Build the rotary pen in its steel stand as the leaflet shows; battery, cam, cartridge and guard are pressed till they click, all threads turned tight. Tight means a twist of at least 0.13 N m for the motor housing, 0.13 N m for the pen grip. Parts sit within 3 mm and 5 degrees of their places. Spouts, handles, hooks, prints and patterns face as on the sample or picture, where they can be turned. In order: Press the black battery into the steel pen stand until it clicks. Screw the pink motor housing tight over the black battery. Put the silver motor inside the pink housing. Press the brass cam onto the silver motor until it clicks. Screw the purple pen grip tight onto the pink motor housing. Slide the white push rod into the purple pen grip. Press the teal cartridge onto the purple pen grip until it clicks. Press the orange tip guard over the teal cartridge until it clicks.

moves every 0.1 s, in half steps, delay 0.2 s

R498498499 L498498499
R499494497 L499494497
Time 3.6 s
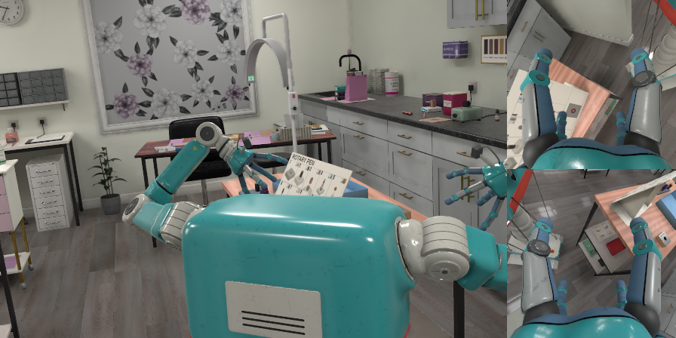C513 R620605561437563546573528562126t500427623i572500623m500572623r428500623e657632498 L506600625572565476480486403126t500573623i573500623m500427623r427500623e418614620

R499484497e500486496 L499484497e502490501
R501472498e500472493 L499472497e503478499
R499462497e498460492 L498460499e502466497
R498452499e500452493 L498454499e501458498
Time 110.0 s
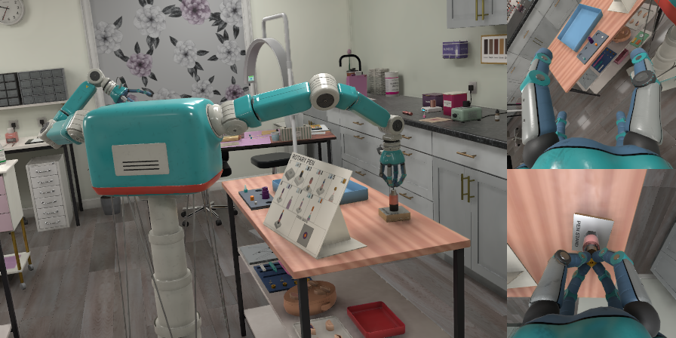C513 R617638728500600500587500450008t500490621i510500621m500511621r489500621e558548705 L378561830576565492501486401126t500573623i573500623m500427623r427500623e295576806

R500508500
R500508500
hold
hold
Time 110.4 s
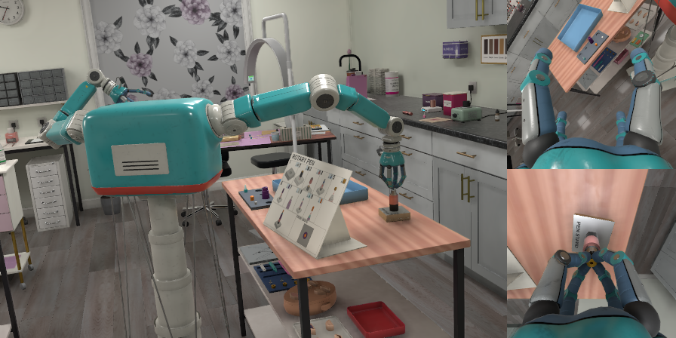C513 R617638728500600500587500450008t500490621i510500621m500511621r489500621e558548705 L378561830576565492501486401126t500573623i573500623m500427623r427500623e295576806

R500500500
R500496500
R500496500
R499496502
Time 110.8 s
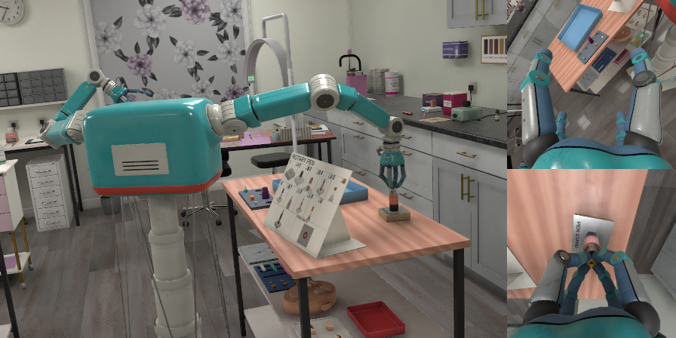C513 R617638728500600500587500450008t500490621i510500621m500511621r489500621e558548705 L378561830576565492501486401126t500573623i573500623m500427623r427500623e295576806

R499500502
R500504500
R501504498
R501504498
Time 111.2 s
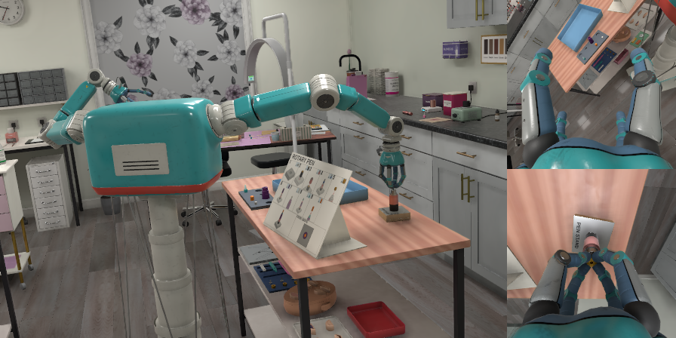C513 R616638728500600500587500450008t500490621i510500621m500511621r489500621e558548705 L378561830576565492501486401126t500573623i573500623m500427623r427500623e295576806

hold
hold
hold
R500498500500502500500t500514491i478500485m500478485r522500485
Rt500501500i499500500m500499500r501500500
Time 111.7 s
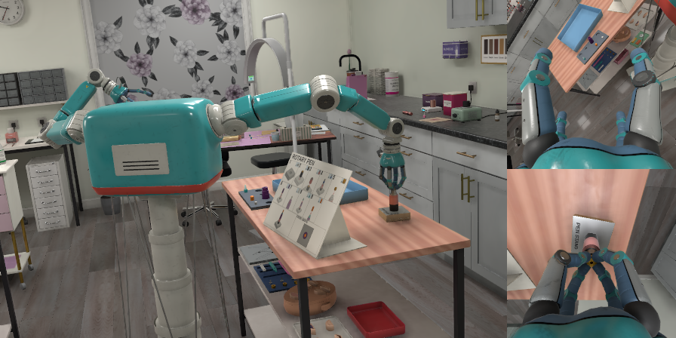C513 R617639728500600500587500450008t500490621i510500621m500511621r489500621e558549706 L378561830576565492501486401126t500573623i573500623m500427623r427500623e295576806

Rt500499500i501500500m500501500r499500500
Rt500498500i502500500m500502500r498500500
R499498497500498500500t500498499i501500499
hold
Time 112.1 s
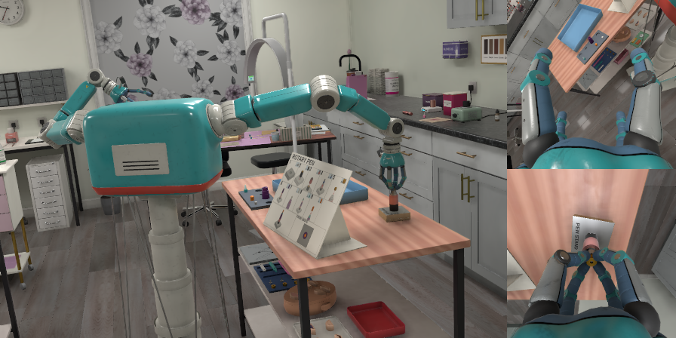C513 R617639728500600500586500450013t500487622i513500622m500514622r487500622e558549706 L378561830576565492501486401126t500573623i573500623m500427623r427500623e295576806

hold
hold
hold
R500490500
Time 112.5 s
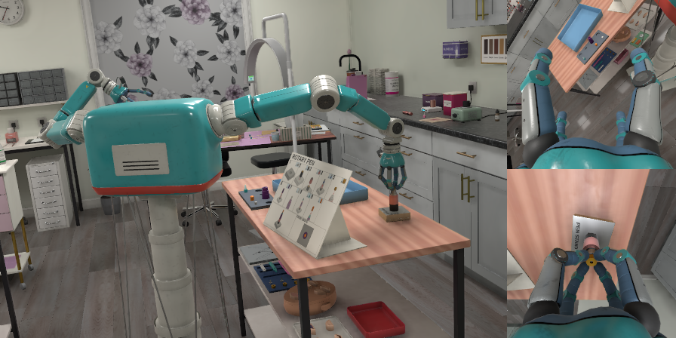C513 R617639728500600500587500450015t500486621i514500622m500514622r486500622e558549706 L378561830576565492501486401126t500573623i573500623m500427623r427500623e295576806

R500482500t500500502i499500501m500498501r502500501
R499480497t500501502
R498480496i498500501m500497501r503500501
R499486497500502500500t500504500i496500500m500495500r505500500
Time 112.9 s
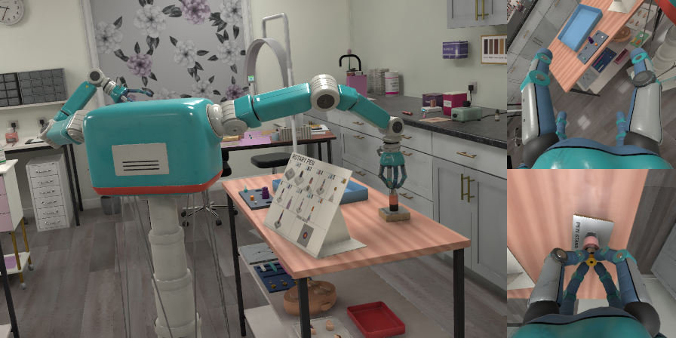C513 R617637728500600500587500450015t500486622i514500622m500514623r486500623e558548705 L378561830576565492501486401126t500573623i573500623m500427623r427500623e295576806

R500492500t500505500i500500501m500500499r500500499
Rt500506497i491500496m500490495r510500495
Rt500517488i474500482m500473481r527500481
R499498497500498500500t500527478i462500465m500461465r538500466
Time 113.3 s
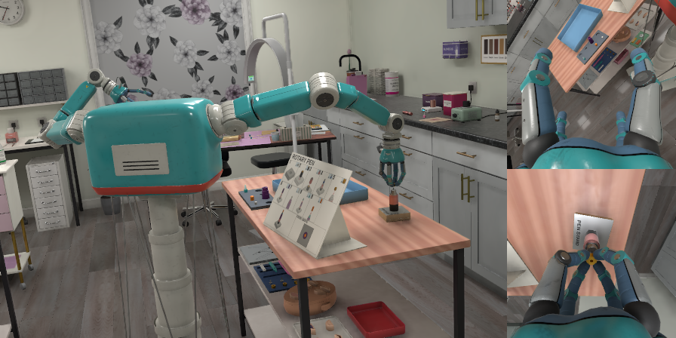C513 R617635728500600500586500450012t500488624i514500624m500514624r487500623e557547704 L378561830576565492501486401126t500573623i573500623m500427623r427500623e295576806

R499500497t500529476i461500461m500460460r539500461
R499504497t500528477
R500508500t500527477i462500463m500461461
R500510500r538500462
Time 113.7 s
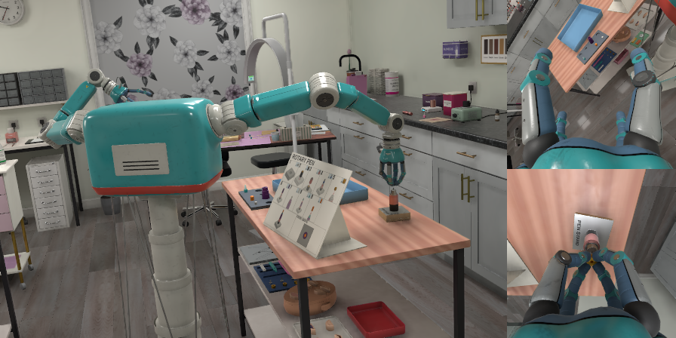C513 R617636728500600500587500450008t500490622i511500622m500511622r489500622e557547704 L378561830576565492501486401126t500573623i573500623m500427623r427500623e295576806

R500512500
R498514499
R499514497
R499512497
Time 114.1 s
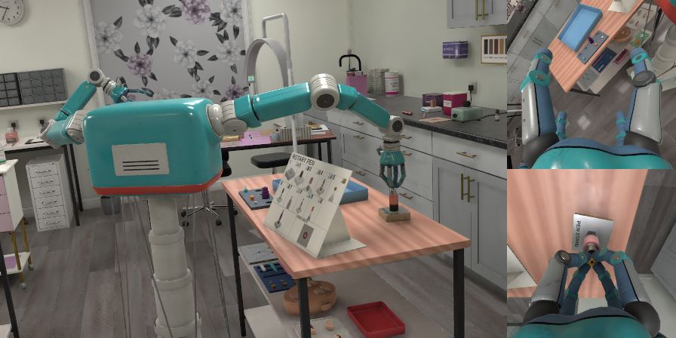C513 R617638728500600500587500450008t500490621i511500622m500511622r489500622e558549705 L378561830576565492501486401126t500573623i573500623m500427623r427500623e295576806

R498514499
R500514500
hold
Rt500527478i462501462m500461462r538501463
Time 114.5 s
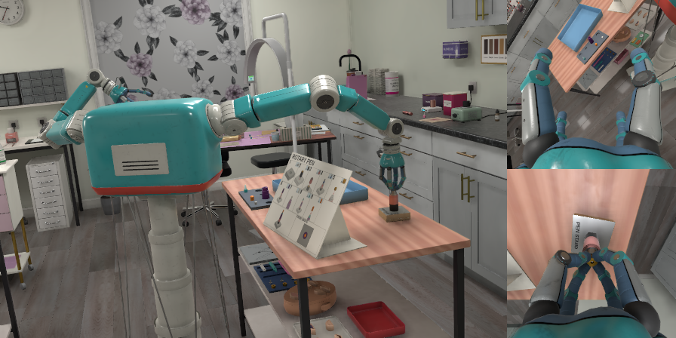C513 R617640728501600500587499450008t500490621i511500622m500511622r490500622e558549706 L377561830576565492501486401126t500573623i573500623m500427623r427500623e295576806

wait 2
R498508499
R498504499
R498500499
R498496499
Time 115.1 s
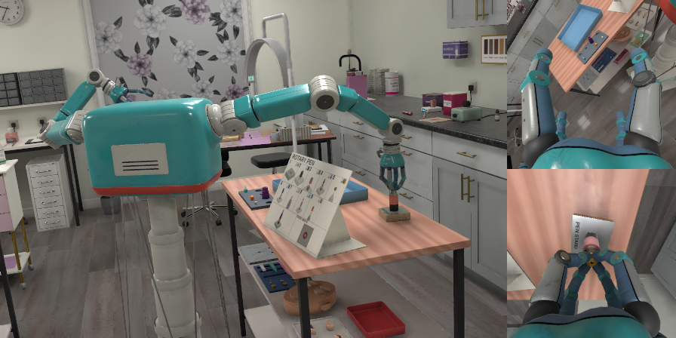C513 R617640728501600500587499450008t500490621i511500622m500511622r490500622e558549706 L378561830576565492501486401126t500573623i573500623m500427623r427500623e295576806

hold
R500496500
hold
hold
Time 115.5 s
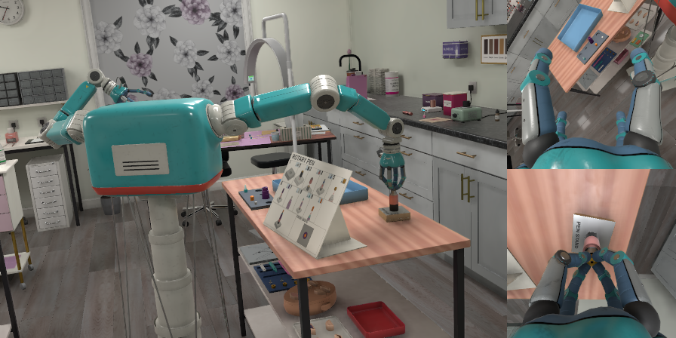C513 R616639727500600499587500450008t500490621i511500622m500511622r490500622e558549705 L378561830576565492501486401126t500573623i573500623m500427623r427500623e295576806

R501498498500502500500t500521485i468501474m500467473r531501475
Rt500508496i487500493m500487493r512500493
Rt500499500i501500500m500501500r499500500
R498498499t500498500i502500500m500502500r499500500
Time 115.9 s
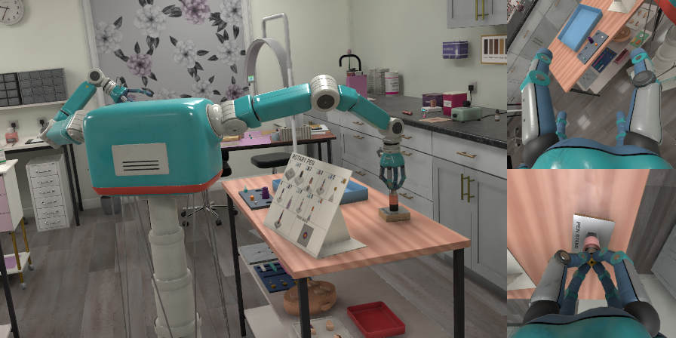C513 R617639728500600499586500450009t500489621i511500622m500511622r489500622e558549705 L378561830576565492501486401126t500573623i573500623m500427623r427500623e295576806

Rt500498499i502500499m500502499r499500499
hold
hold
hold
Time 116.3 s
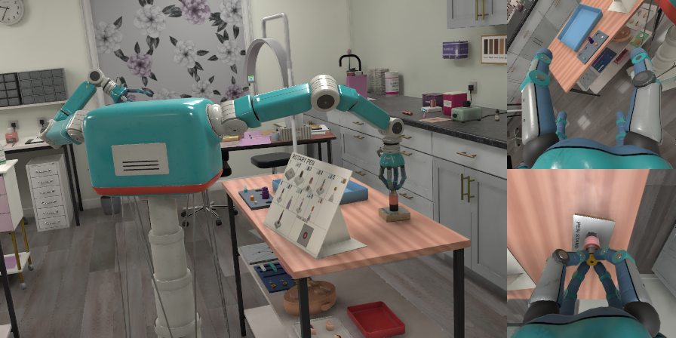C513 R616639728500600499586500450014t500487622i514500622m500514623r487500622e558549705 L378561830576565492501486401126t500573623i573500623m500427623r427500623e295576806

R501490498
R501484498t500500502i499500501m500498501r501500501
R500480500t500501502i498500501r502500501
R498484499t500502501m500497501
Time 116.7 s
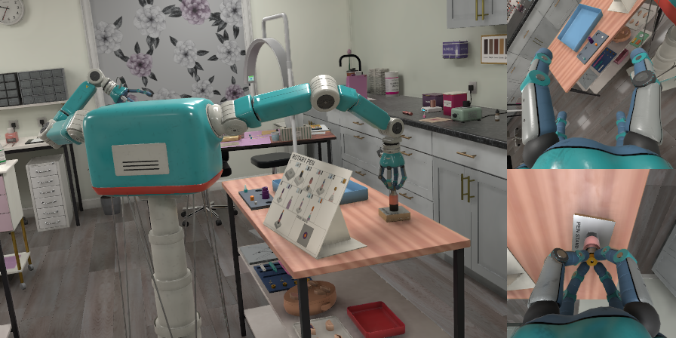C513 R617639728500600499586500450015t500486621i514500622m500514622r487500622e558549705 L378561830576565492501486401126t500573623i573500623m500427623r427500623e295576806

R500490500t500504500i496500500m500495500r504500500
R500496500t500501500i499500500m500499500r501500500
Rt500512493i482500489m500481488r518500489
Rt500523483i468500474m500467472r533500473
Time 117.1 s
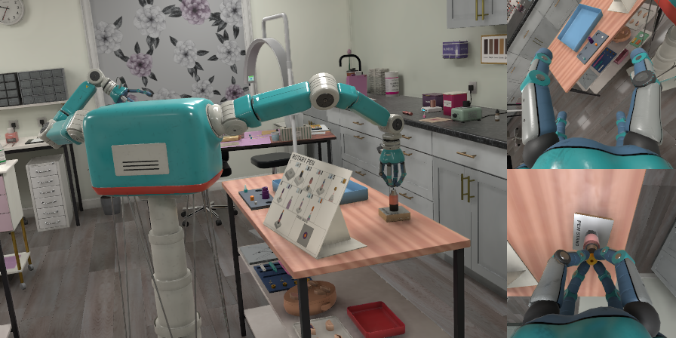C513 R617636728500600499586500449013t500487623i514500623m500513624r487500624e558547704 L378561830576565492501486401126t500573623i573500623m500427623r427500623e295576806

Rt500529475i461500461m500460459r539500460
Rt500528476i462500463m500462462r538500462
Rt500528477i463500465
Rt500527478r537500463
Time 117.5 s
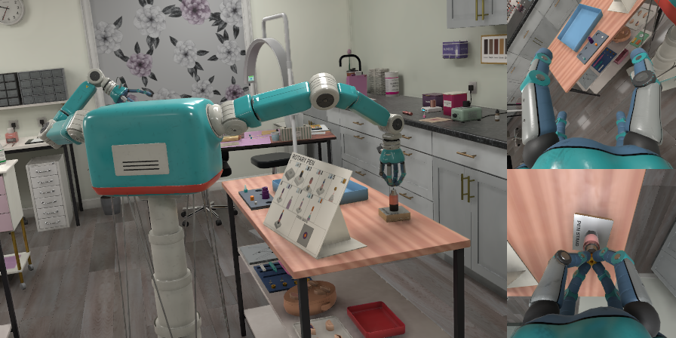C513 R617636728500600499586500450008t500489622i511500621m500511622r490500622e558547704 L378561830576565492501486401126t500573623i573500623m500427623r427500623e295576806

hold
hold
R498502499
R497506501
R497508501500498500500
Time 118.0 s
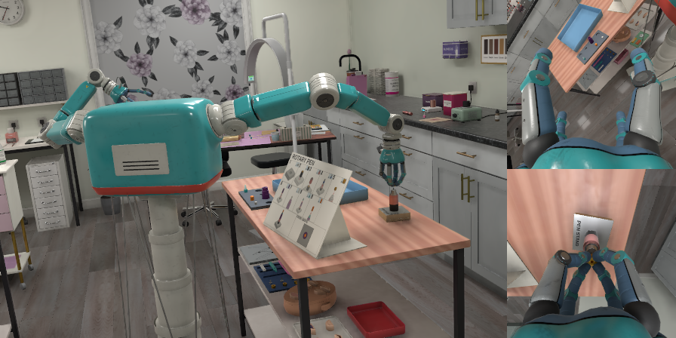C513 R617636728500600499586500450008t500490621i511500621m500511622r490500622e558547704 L378561830576565492501486401126t500573623i573500623m500427623r427500623e295576806

R498508499
R499508497
R501508498
hold
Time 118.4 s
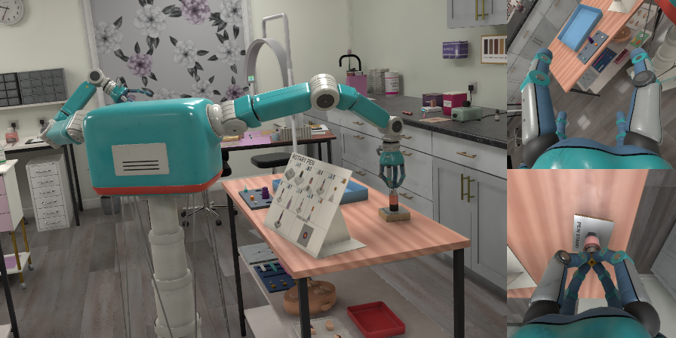C513 R616638728500600500587500450008t500490621i511500621m500511622r490500621e558548705 L378561830576565492501486401126t500573623i573500623m500427623r427500623e295576806

R498508499
hold
hold
R501504498
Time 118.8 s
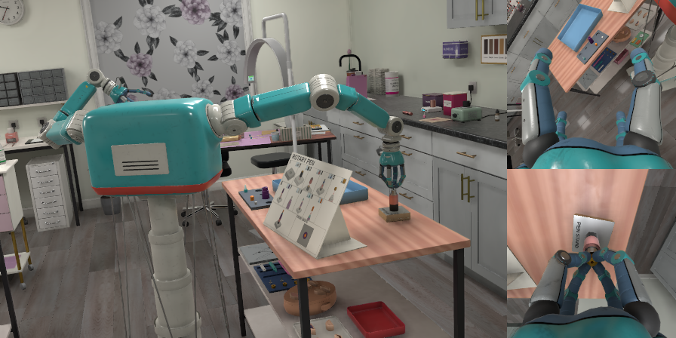C513 R616638728500600500587499450008t500490621i511500621m500511622r490500621e558548705 L378561830576565492501486401126t500573623i573500623m500427623r427500623e295576806

R501500498
R500498500
R498496499
R501496498
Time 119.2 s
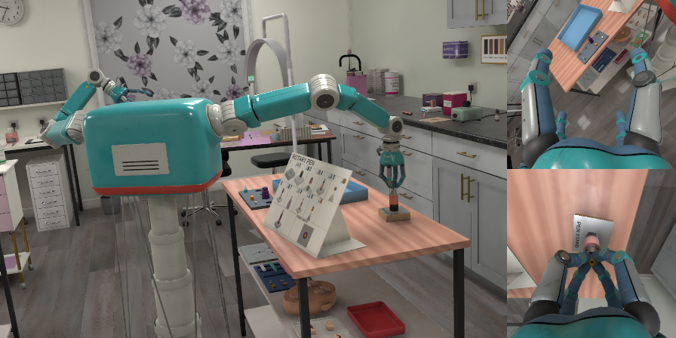C513 R616638728500600499587500450008t500490621i511500621m500511622r490500621e558548705 L378561830576565492501486401126t500573623i573500623m500427623r427500623e295576806

hold
R501500498
R501504498
R501506498
